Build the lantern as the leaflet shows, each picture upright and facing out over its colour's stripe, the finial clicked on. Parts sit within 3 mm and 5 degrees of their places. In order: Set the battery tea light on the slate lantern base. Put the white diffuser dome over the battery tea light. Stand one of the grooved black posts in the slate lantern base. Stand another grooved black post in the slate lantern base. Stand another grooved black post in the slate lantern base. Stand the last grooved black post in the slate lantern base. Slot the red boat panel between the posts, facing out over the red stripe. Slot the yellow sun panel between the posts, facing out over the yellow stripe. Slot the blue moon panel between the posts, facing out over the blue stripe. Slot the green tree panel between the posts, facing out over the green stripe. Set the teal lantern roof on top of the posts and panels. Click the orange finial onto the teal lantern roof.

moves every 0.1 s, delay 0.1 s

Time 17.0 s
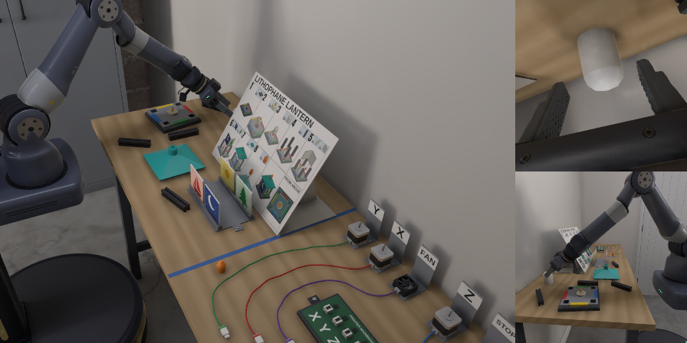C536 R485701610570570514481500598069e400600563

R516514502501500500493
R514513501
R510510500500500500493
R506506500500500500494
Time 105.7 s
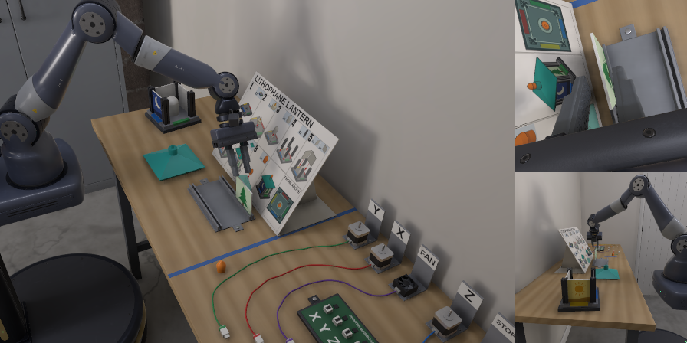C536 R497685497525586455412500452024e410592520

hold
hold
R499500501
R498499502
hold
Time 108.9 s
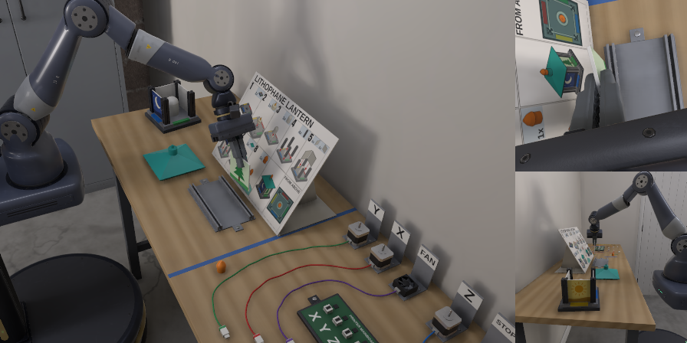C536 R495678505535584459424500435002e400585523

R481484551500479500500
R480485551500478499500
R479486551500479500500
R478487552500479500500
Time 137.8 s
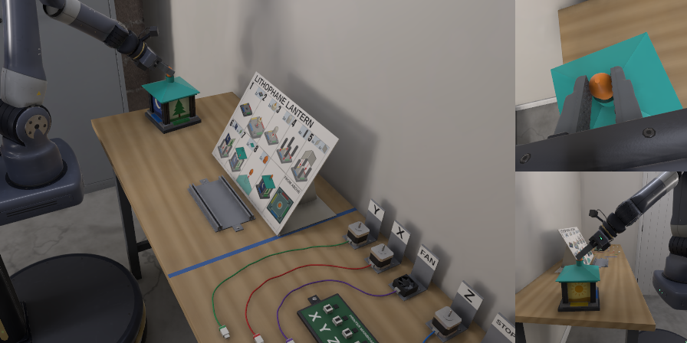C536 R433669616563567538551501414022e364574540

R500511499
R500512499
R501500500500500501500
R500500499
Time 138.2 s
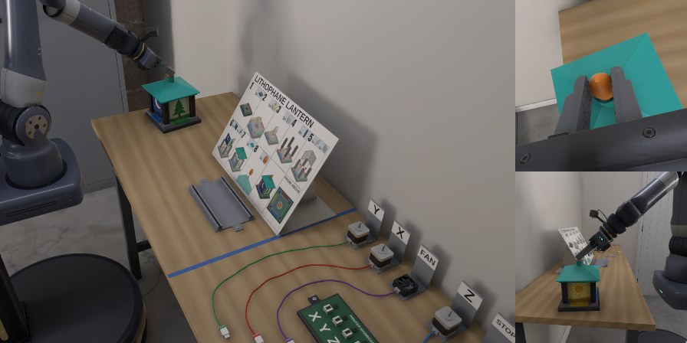C536 R433669616564567539551501414022e364574539

R501501500
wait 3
R500500499
hold
hold
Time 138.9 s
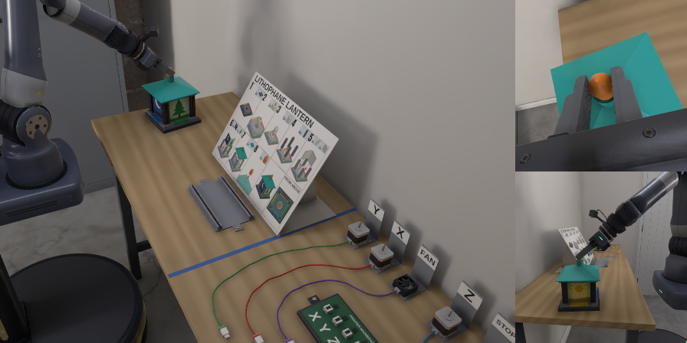C536 R433669616563567539551501414022e364574539

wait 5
R500500499500500500516
hold
hold
hold
hold
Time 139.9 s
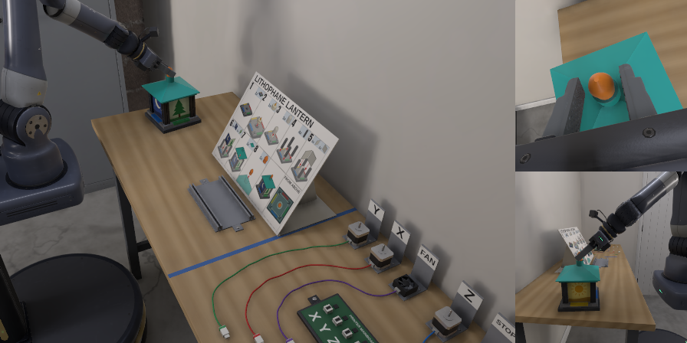C536 R433670616563568538551501414038e364574539

hold
R493493495499500501500
R485485490499500501521
R477479483
R472476477500500500540
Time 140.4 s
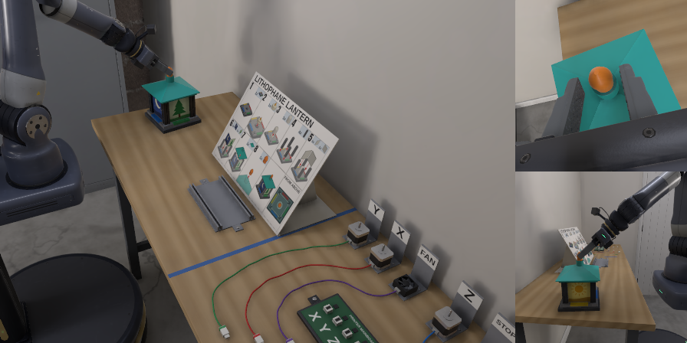C536 R428665613563568538551501414044e358572532

R469476471500500501540
R468478466500500501540
R470481466500500500540
R474485469500500500535
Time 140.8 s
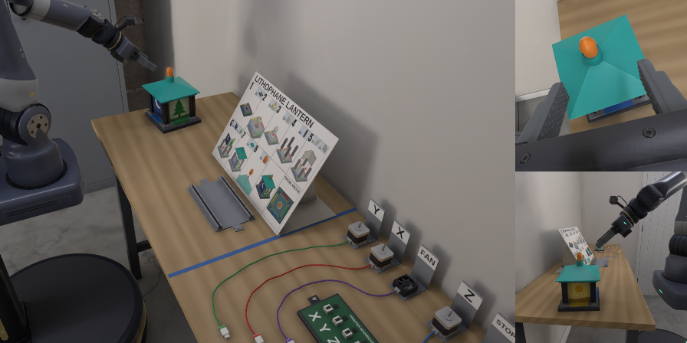C536 R415655599562568538551501414080e347571510

R480489475
R486492481
R492496489
hold
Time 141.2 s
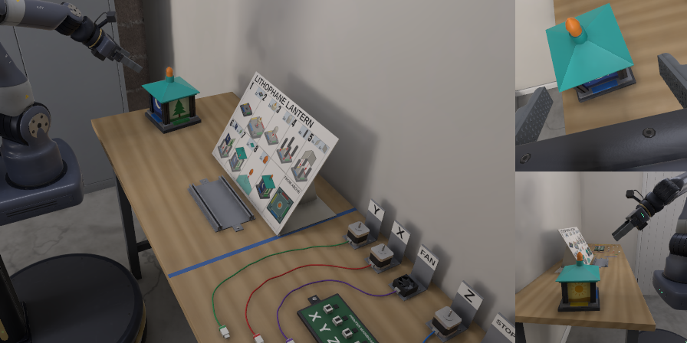C536 R408651589562568538551501414110e342573497

R501500500
hold
hold
hold
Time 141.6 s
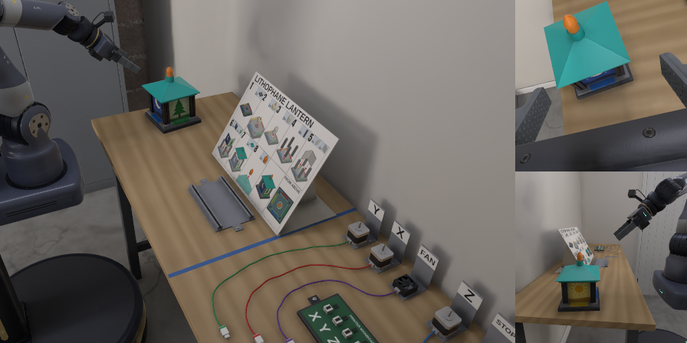C536 R408651589562568538551501414110e342573497

hold
hold
hold
hold
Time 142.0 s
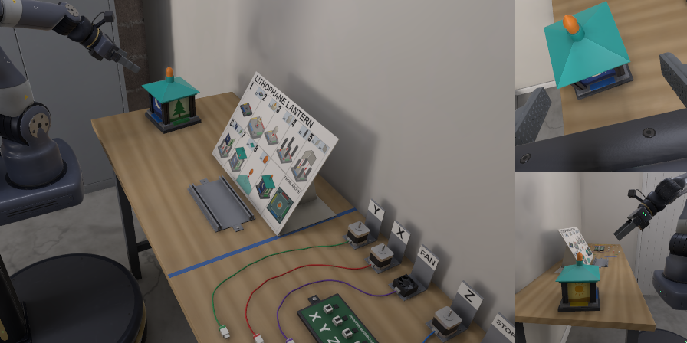C536 R408651589562568538551501414110e342573498

hold
hold
hold
hold
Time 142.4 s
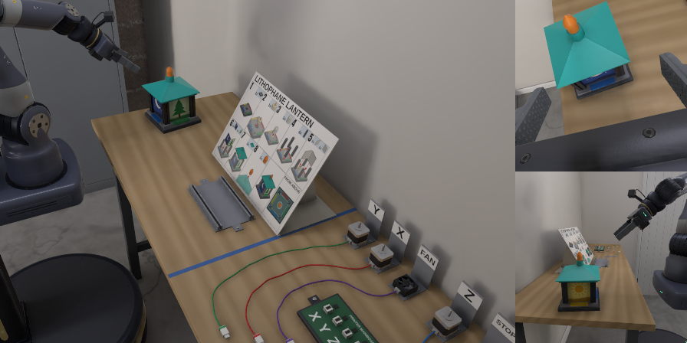C536 R408651589562568538551501414110e342573498

done
